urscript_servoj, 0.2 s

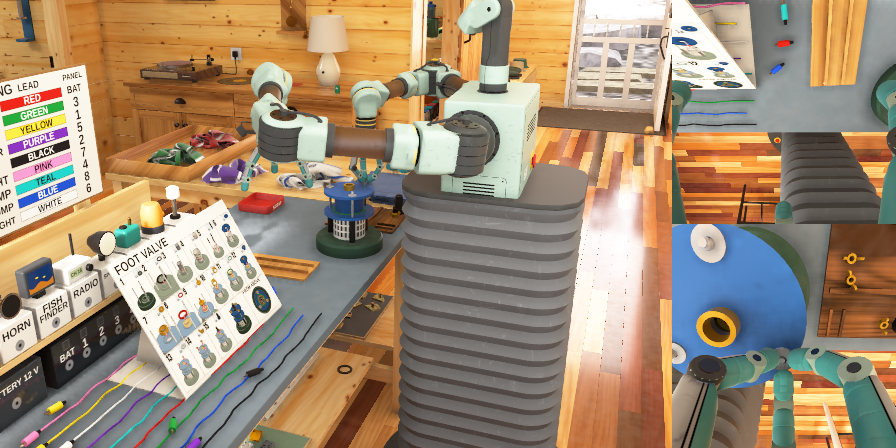R joints 94 55 -97 121 -123 104 -27, 420 -261 980, 0 0 -100, -50 -87 0, 10, tips 0 -14 144, 11 6 144, -12 6 144. L joints 96 30 -81 95 -129 128 -40, 512 136 1083, 0 0 -100, 48 -88 0, 142, tips 0 88 144, 76 -44 143, -76 -44 143. Torso joints 399. Base. Camera -229 1597 1601, 35 -86 -36, -93 -37 -1
servoj([1.6469, 0.9643, -1.6856, 2.1135, -2.1400, 1.8183, -0.4732]) # right
rq_move(237) # right
set_thumb([0.000, -0.014, 0.144]) # right
set_index([0.011, 0.006, 0.144]) # right
set_middle([-0.012, 0.006, 0.144]) # right
servoj([1.6732, 0.5176, -1.4062, 1.6525, -2.2582, 2.2264, -0.7061]) # left
rq_move(0) # left
set_thumb([0.000, 0.088, 0.144]) # left
set_index([0.076, -0.044, 0.143]) # left
set_middle([-0.076, -0.044, 0.143]) # left
set_torso([0.399])
set_base([0.000, 0.000, 0.0000])

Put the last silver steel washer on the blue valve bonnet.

servoj([1.6369, 0.9628, -1.6884, 2.1106, -2.1460, 1.8097, -0.4701]) # right
rq_move(255) # right
set_thumb([0.000, -0.011, 0.144]) # right
set_index([0.007, 0.004, 0.142]) # right
set_middle([-0.007, 0.005, 0.142]) # right
set_base([0.000, 0.000, 0.0004])
